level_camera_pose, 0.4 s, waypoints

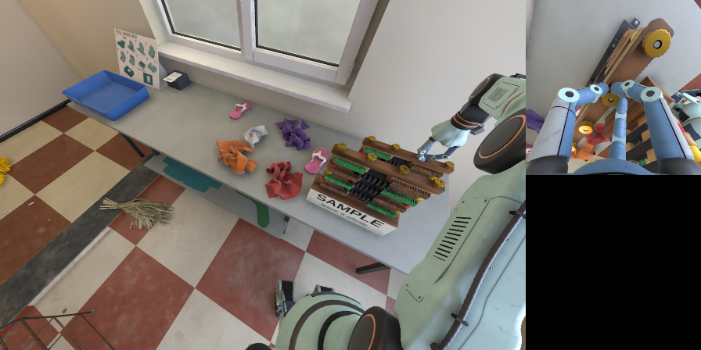R 600 527 430, 1 100 -1, -42 0 -91, 16, tips 0 -17 146, 11 -2 142, -6 19 144. Base. Camera 774, 0 84 55, 100 0 0
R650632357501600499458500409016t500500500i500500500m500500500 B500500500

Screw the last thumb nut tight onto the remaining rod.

R648631358500600500458500409024t500494500i505503501m494503501
